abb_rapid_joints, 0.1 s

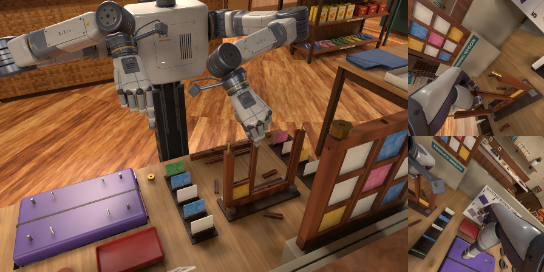R joints 105 55 -80 117 75 -88 60, 524 -210 347, 0 0 -100, 100 0 0, 72, tips 15 -12 123, 15 105 124, 6 43 74, -10 40 66, -22 39 60. L joints 102 16 -98 89 59 -87 68, 631 44 252, 4 28 -96, -100 1 -4, 4, tips 15 -33 124, 15 -60 126, 7 -45 63, -10 -42 57, -22 -41 51. Torso joints 711. Base. Camera 1133 -299 719, -74 29 -60, 39 92 -3
T_ROB_R: MoveAbsJ [104.7,55.4,-79.6,116.7,75.4,-88.4,60.3], vmax, fine, tool0;
T_ROB_R: g_MoveTo 71.7;
T_ROB_R: Set_thumb [15.1,-12.3,123.0];
T_ROB_R: Set_index [15.4,105.3,123.8];
T_ROB_R: Set_middle [5.9,43.5,74.0];
T_ROB_R: Set_ring [-10.3,40.1,66.5];
T_ROB_R: Set_little [-21.6,39.0,60.2];
T_ROB_L: MoveAbsJ [101.9,16.3,-97.8,88.5,59.3,-86.8,68.0], vmax, fine, tool0;
T_ROB_L: g_MoveTo 4.3;
T_ROB_L: Set_thumb [15.3,-33.3,124.4];
T_ROB_L: Set_index [15.5,-59.7,126.0];
T_ROB_L: Set_middle [6.5,-45.5,63.1];
T_ROB_L: Set_ring [-10.5,-42.4,56.5];
T_ROB_L: Set_little [-22.1,-41.5,51.1];
Set_torso [711.4];
Set_base [0.0,0.0,0.0];

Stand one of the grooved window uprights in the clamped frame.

T_ROB_R: g_MoveTo 71.3;
T_ROB_R: Set_thumb [14.9,-12.0,123.1];
T_ROB_R: Set_index [15.8,105.6,124.2];
T_ROB_R: Set_middle [5.9,43.5,73.9];
T_ROB_R: Set_ring [-10.4,40.1,67.1];
T_ROB_R: Set_little [-21.4,39.0,60.0];
T_ROB_L: MoveAbsJ [101.4,16.3,-98.1,88.7,58.7,-86.4,68.4], vmax, fine, tool0;
T_ROB_L: g_MoveTo 0.0;
T_ROB_L: Set_thumb [16.0,-41.2,121.6];
T_ROB_L: Set_index [16.6,-51.0,123.5];
T_ROB_L: Set_ring [-10.2,-42.3,56.6];
T_ROB_L: Set_little [-21.5,-41.5,51.5];
Set_base [0.0,-0.2,0.0];
